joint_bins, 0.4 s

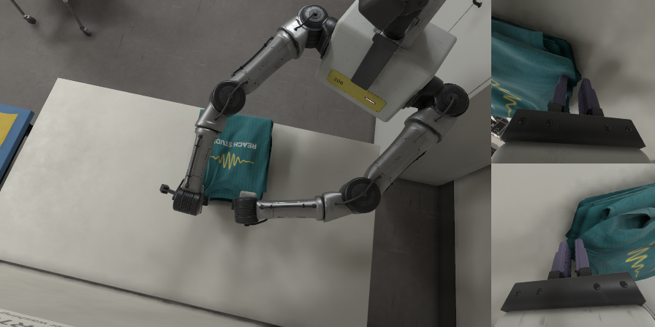R joints 87 13 -113 38 105 -92 -96, 664 -226 76, -28 -15 -95, -83 -46 31, 11. L joints 79 -2 -91 49 100 -86 -10, 580 -75 76, -27 -15 -95, 83 46 -31, 22. Torso joints 278. Base. Camera 787 30 1138, -29 -18 -94, -60 80 3

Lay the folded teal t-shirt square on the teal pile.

129 130 129 132 127 132 130 65 128 129 128 129 126 129 128 60 128 128 128 128
